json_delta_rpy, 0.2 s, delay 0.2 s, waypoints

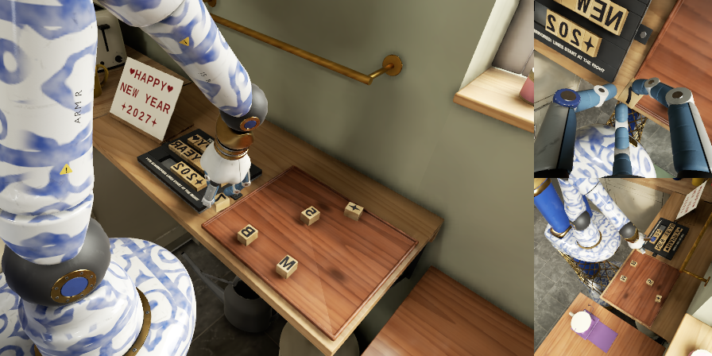R 372 92 80, 3 34 -94, -9 -94 -34, 25, tips 0 -17 144, 21 9 146, -20 9 146. Base. Camera 20 -359 605, 57 51 -65, 69 -72 4

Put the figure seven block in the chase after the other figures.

{"arm": {"position": {"x": 11.6, "y": 94.3, "z": 8.8}, "rotation": {"roll": -0.2, "pitch": 0.0, "yaw": -1.2}, "grip": 0.08, "thumb": {"thumb_x": 0.0, "thumb_y": -0.1, "thumb_z": -0.1}, "index": {"index_x": -7.2, "index_y": -1.0, "index_z": -2.6}, "middle": {"middle_x": 6.9, "middle_y": -1.2, "middle_z": -2.5}}, "base": {"forward": 0.5, "left": 0.5, "turn_left": 0.0}}
